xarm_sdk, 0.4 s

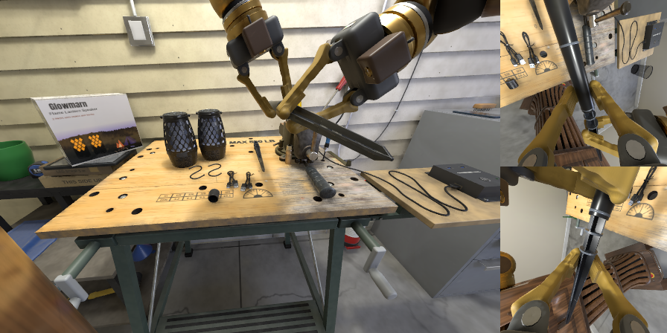R 376 168 205, -53 58 -61, 41 -45 -79, 8. L 446 231 209, 27 -35 -90, 68 -59 44, 21. Camera 158 59 251, 68 57 -46, 64 -77 -1
right.set_servo_cartesian([376.2, 168.0, 204.9, -127.8, 0.1, 42.2])
right.set_gripper_position(72)
left.set_servo_cartesian([445.5, 231.4, 208.5, 153.9, 4.7, 46.7])
left.set_gripper_position(179)

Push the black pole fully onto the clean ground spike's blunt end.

right.set_servo_cartesian([380.3, 169.8, 206.7, -127.8, -0.5, 41.7])
right.set_gripper_position(1)
left.set_servo_cartesian([430.3, 217.1, 207.7, 154.1, 5.1, 46.3])
left.set_gripper_position(2)
